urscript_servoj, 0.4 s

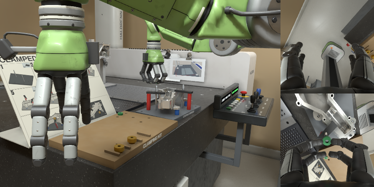R joints 12 8 45 57 125 141 -37, 551 -295 987, 0 0 -100, -87 49 0, 17, tips 18 -17 130, 18 16 130, -18 11 128, -18 -10 128. L joints 31 -26 85 52 123 144 -148, 415 396 1025, 0 0 -100, 49 -87 0, 126, tips 18 74 147, 18 -74 147, -18 -74 147, -18 74 147. Torso joints 823. Base. Camera 174 664 1157, 40 -89 -20, -91 -42 2
servoj([0.2055, 0.1350, 0.7872, 0.9958, 2.1838, 2.4690, -0.6527]) # right
rq_move(221) # right
set_thumb([0.018, -0.017, 0.130]) # right
set_index([0.018, 0.016, 0.130]) # right
set_middle([-0.018, 0.011, 0.128]) # right
set_ring([-0.018, -0.010, 0.128]) # right
servoj([0.5399, -0.4548, 1.4860, 0.9026, 2.1545, 2.5051, -2.5814]) # left
rq_move(0) # left
set_thumb([0.018, 0.074, 0.147]) # left
set_index([0.018, -0.074, 0.147]) # left
set_middle([-0.018, -0.074, 0.147]) # left
set_ring([-0.018, 0.074, 0.147]) # left
set_torso([0.823])
set_base([0.000, 0.000, 0.0000])

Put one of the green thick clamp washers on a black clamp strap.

servoj([0.2168, 0.1316, 0.7853, 0.9909, 2.1923, 2.4484, -0.7007]) # right
rq_move(250) # right
set_thumb([0.018, -0.014, 0.128]) # right
set_index([0.018, 0.010, 0.128]) # right
set_middle([-0.018, 0.010, 0.128]) # right
set_base([0.000, 0.000, 0.0001])
